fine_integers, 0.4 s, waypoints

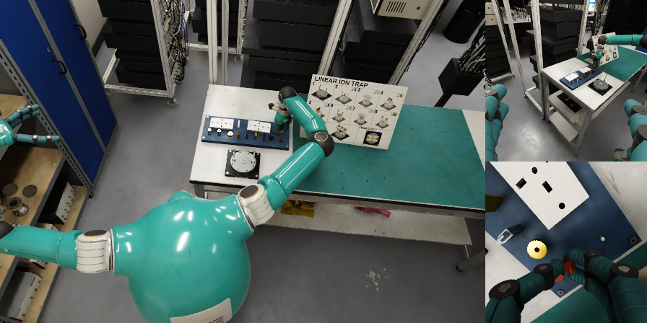R 466 -538 60, 0 0 -100, 48 -88 0, 2, tips 0 -10 144, 12 9 146, -12 9 146. L 419 318 450, 35 -87 -34, -92 -38 2, 126, tips 0 75 145, 12 -74 147, -12 -74 147. Base. Camera -393 -2 1272, 51 -22 -83, -32 -95 5
46580,-53803,5984,30437,7742,-6,182,0,-987,14421,1151,889,14605,-1152,922,14621,41900,31773,44980,17919,-11790,12384,12610,0,7515,14544,1152,-7410,14652,-1151,-7410,14652,0,0,0

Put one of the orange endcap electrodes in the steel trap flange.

42847,-45723,11269,29150,11685,-117,0,0,-102,14014,1152,185,14299,-1151,244,14333,41885,31794,44977,17920,-11790,12385,12610,0,7516,14543,1152,-7410,14652,-1151,-7410,14652,-10,-6,0
